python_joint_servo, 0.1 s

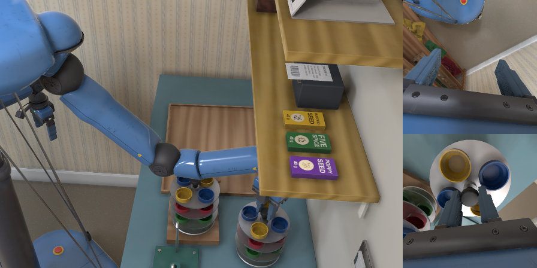R joints 55 41 70 0 -111 125, 411 -687 1033, -1 0 -100, 0 -100 0, 30. L joints -5 -43 139 0 -95 5, 181 207 906, 1 0 -100, 0 100 0, 94. Torso joints 761. Base. Camera -373 -1149 2085, 55 52 -65, 71 -70 5
right.servo_j([0.957, 0.723, 1.213, -0.003, -1.942, 2.184])
right.gripper.move(0.030)
left.servo_j([-0.084, -0.751, 2.424, 0.001, -1.665, 0.083])
left.gripper.move(0.094)
torso.move(0.761)
base.move(0.000, 0.000, 0.000)

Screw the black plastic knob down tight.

right.servo_j([0.957, 0.723, 1.216, -0.004, -1.943, 2.655])
right.gripper.move(0.024)
left.servo_j([-0.083, -0.751, 2.424, 0.001, -1.665, 0.082])
